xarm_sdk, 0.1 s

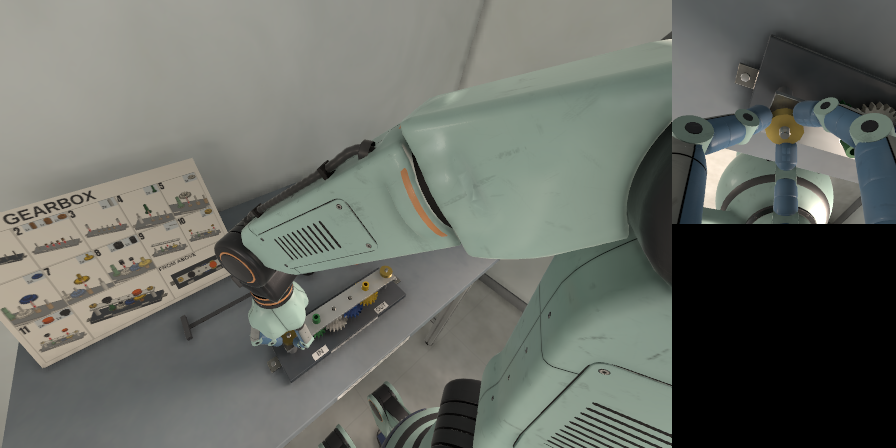R 263 111 82, -2 -1 -100, -18 -98 1, 23, tips 0 -19 146, 18 6 145, -16 12 146. Base. Camera 46 161 569, 58 -43 -69, -60 -80 0
arm.set_servo_cartesian([262.5, 111.1, 82.2, 179.5, 0.9, -10.4])
arm.set_gripper_position(136)
arm.move_thumb(0.0, -19.0, 145.9)
arm.move_index(18.2, 6.2, 145.5)
arm.move_middle(-16.1, 11.5, 146.3)
base.move(0.0, 0.0, 0.0)

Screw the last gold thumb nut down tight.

arm.set_servo_cartesian([262.1, 110.0, 81.8, 179.6, 1.1, 1.7])
arm.set_gripper_position(46)
arm.move_thumb(0.0, -6.6, 140.1)
arm.move_index(0.2, 5.2, 137.4)
arm.move_middle(-4.1, -2.5, 138.3)
base.move(0.1, 0.0, 0.0)
